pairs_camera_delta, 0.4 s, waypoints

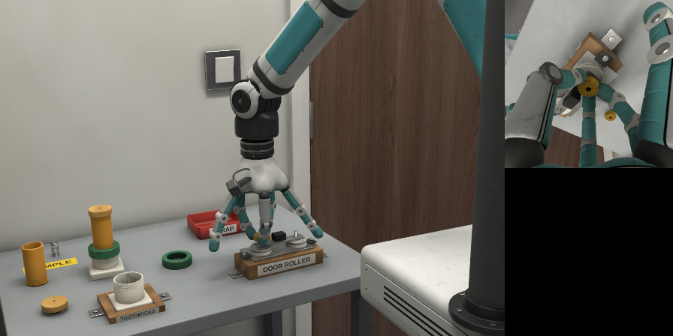R 14 121 1157, 4 96 27, -19 -25 95, 21, tips 0 -18 147, 89 -29 145, 11 14 146, -11 15 146, -100 -32 140. Base. Camera 499, -3 -96 -27

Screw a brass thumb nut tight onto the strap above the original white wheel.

position x=+0 y=-14 z=-5 rotation rx=+0.0 ry=-0.1 rz=-0.1 grip=+3 thumb thumb_x=+0 thumb_y=-2 thumb_z=+0 index index_x=+1 index_y=+0 index_z=+0 middle middle_x=+0 middle_y=+2 middle_z=+0 ring ring_x=-1 ring_y=+1 ring_z=+0 little little_x=+0 little_y=+0 little_z=+0 | base forward=+1 left=+0 turn_left=+0.0
